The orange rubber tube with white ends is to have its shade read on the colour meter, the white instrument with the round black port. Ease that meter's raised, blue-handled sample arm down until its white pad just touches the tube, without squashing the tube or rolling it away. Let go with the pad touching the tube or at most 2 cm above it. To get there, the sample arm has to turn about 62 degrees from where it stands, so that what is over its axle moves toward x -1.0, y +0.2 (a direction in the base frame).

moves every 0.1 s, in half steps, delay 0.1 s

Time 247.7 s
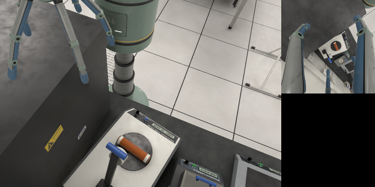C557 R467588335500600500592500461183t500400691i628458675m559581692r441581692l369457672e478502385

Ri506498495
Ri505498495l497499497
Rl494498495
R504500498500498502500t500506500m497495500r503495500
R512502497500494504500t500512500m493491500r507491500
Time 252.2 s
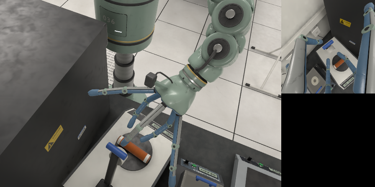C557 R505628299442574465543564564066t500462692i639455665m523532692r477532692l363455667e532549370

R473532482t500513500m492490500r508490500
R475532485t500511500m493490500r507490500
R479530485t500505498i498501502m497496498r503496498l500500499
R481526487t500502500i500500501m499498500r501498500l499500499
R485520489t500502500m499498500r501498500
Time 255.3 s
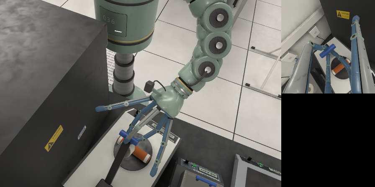C557 R506649308435559452534579551019t500487691i617462683m509513691r489515691l388464686e543566380

R528548544483502513500e549562527
R528550542483500513500r503494498l505502503e535574522
R526554539483500511500r502494498l505502502e531578522
R522554535483500511500m496493497r502494498e529582516
R522558531485500511500m496493497r502494498l503501501e517590513
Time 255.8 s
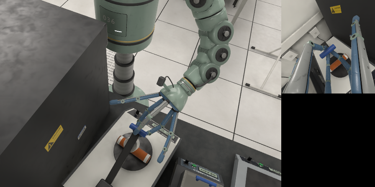C557 R513661318430544444526589538017t500488690i617462683m509512691r490514690l393465688e553585385

R519556527485500509500m496493497r502494499l504501501
R515548521487500509500m496493497r501495499
R513542517490500507500m497493497r501495498
R507532510492500506500m497493497r501494498e532544510
R504522508494498504500m497493498r501494498e532524510
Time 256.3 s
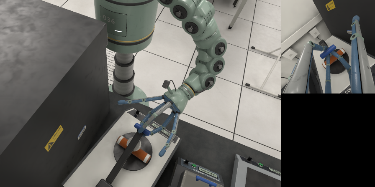C557 R516672323426532441519594528016t500489690i617462683m509512690r490513690l398467689e554603388

R504510504m498493498r501495498
Rm498493498r501494498
R500500500500500500500m498493498r501494499
Rm498493498r500494499
Rm498493498r500494498
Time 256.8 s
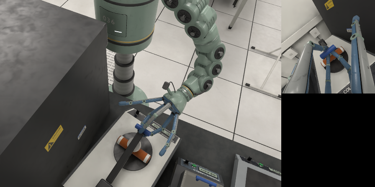C557 R517675324426529439517595525015t500489690i617462683m509512690r491513690l398467689e558607389

R500500500m499492498r500494498
R502504502498500502500m499492498r500494498
R502508502m499492497r500494498e512512505
R504514504496500502500m499492498r500494498e516520507
R504514504496500502500m500492498r500494498e512524507
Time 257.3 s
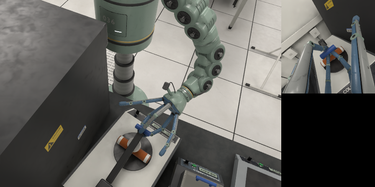C557 R517676324426528439516596524015t500489690i617462683m508512690r491513690l398467689e559608389

R502516504498500502500m500492498r500494498e510524507
R502508502498500502500m500492498r500494498e510514507
R502508502498498502500m500492498r500494498e508516506
R502508502m500492498r500494498e510510507
R500504502498500500500m500492498r499494499
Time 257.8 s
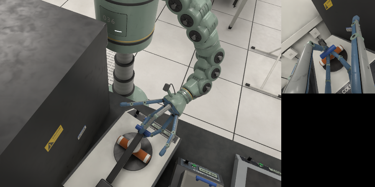C557 R517679324425525439514597522015t500489690i617462683m508512690r491513690l398467689e562613391

Rm501492498r499494499
R500500500m501492498r499493498
Rm501492498r500493498
Rm501491498r499493498
Rt500506498i501500499m500496499r500497499
Rt500501500i501500500m500500501r500500501
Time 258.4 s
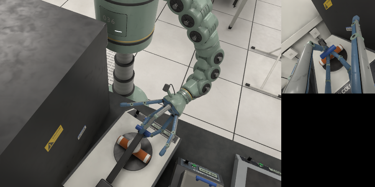C557 R518679325425525438514597521015t500489690i617462683m508512690r490513690l398467689e563613391

Rt500499500i501500499m501501500r499501500
Rt500499500m501501500r499501500
Rt500498499i501500500m501502499r499502499
Rt500497500i502499499m502503500r498503500l498499499
Rt500489500i509497493m506508500r495507500l484495492
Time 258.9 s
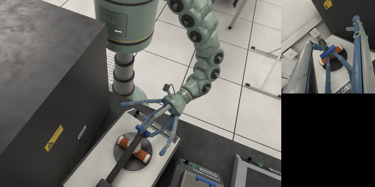C557 R518679325425524438514597521020t500487690i618462683m510514690r489515690l398467689e563614391

Rt500489501i511496491m505506501r496505501l480494489
Ri512496490l477492485
Rt500497501l481494486
R504498504t500493500i509497493m504505500r497505500l486495489
R513496511t500488500m507510500r493509500
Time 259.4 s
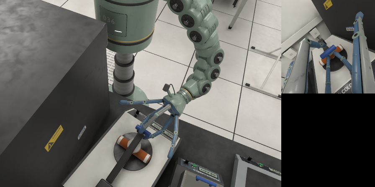C557 R518679325425524438514597521039t500475691i626459677m515520691r485521691l370458672e563614391

R525490519t500485500i505498495m509512500r491512500l496499497e531486520
R535482528500500502500i505498495e550482531
R538468532498500504500i505498495e550476535
R534452530496500506500i506498495e538474530
R527438522491502510500
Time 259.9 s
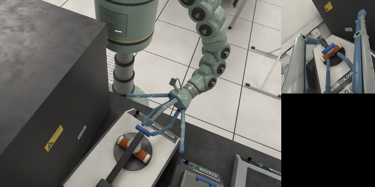C557 R525674331425523438513597520071t500458691i630458673m524533691r475534691l362455666e573608398

R519432515489502511500i505498495
R512438509491502512500i505498495
R504448504491502510500i505498495
R502468502i505498495
R502488502498500504500i505498495
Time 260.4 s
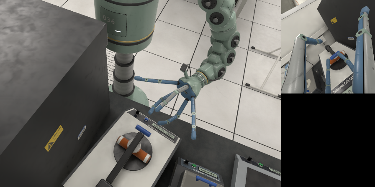C557 R528659334424513437505599513072t500458691i634456669m524534691r475534691l362455666e576602401

hold
R500502500
hold
hold
hold
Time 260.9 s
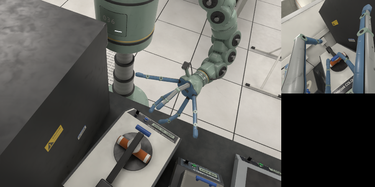C557 R529657334423511437504599513072t500458691i637456667m524534691r475534691l362455666e576602402

hold
hold
hold
hold
hold
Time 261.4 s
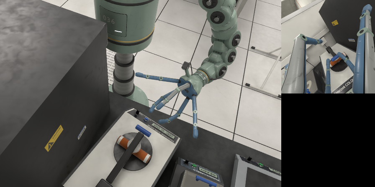C557 R529657334423511437504599513072t500458691i637456667m524534691r475534691l362455666e576602402

hold
hold
hold
hold
hold
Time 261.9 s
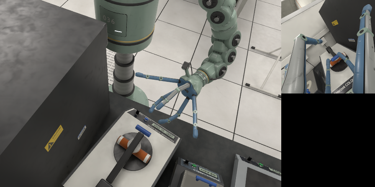C557 R529657334423511437504599513072t500458691i637456667m524534691r475534691l362455666e576602402

done
